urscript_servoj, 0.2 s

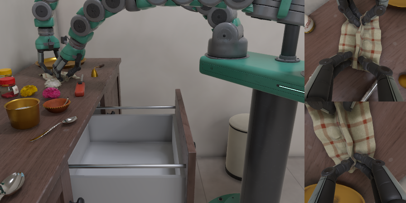R joints 61 23 -20 5 14 28 -20, 690 -587 818, 2 -1 -100, 100 -4 2, 0, tips 0 -10 146, 12 4 147, -12 3 147. L joints -28 26 -12 4 13 17 59, 671 -474 820, 25 -48 -84, -96 -24 -15, 14, tips 0 16 145, 12 -15 147, -12 -17 146. Camera 982 582 1102, -53 -77 -35, -82 57 -1
servoj([1.0569, 0.3990, -0.3572, 0.0914, 0.2433, 0.4916, -0.3547]) # right
rq_move(255) # right
set_thumb([0.000, -0.010, 0.146]) # right
set_index([0.012, 0.004, 0.147]) # right
set_middle([-0.012, 0.003, 0.147]) # right
servoj([-0.4861, 0.4625, -0.2020, 0.0690, 0.2182, 0.3010, 1.0260]) # left
rq_move(227) # left
set_thumb([0.000, 0.016, 0.145]) # left
set_index([0.012, -0.015, 0.147]) # left
set_middle([-0.012, -0.017, 0.146]) # left

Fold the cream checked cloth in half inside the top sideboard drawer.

servoj([1.0579, 0.3996, -0.3583, 0.0930, 0.2453, 0.4891, -0.3565]) # right
set_thumb([0.000, -0.001, 0.142]) # right
set_index([0.012, -0.002, 0.144]) # right
set_middle([-0.012, -0.005, 0.144]) # right
servoj([-0.4777, 0.4621, -0.2094, 0.0692, 0.2148, 0.3004, 1.0023]) # left
rq_move(244) # left
set_thumb([0.000, 0.011, 0.145]) # left
set_index([0.012, -0.010, 0.147]) # left
set_middle([-0.012, -0.013, 0.146]) # left
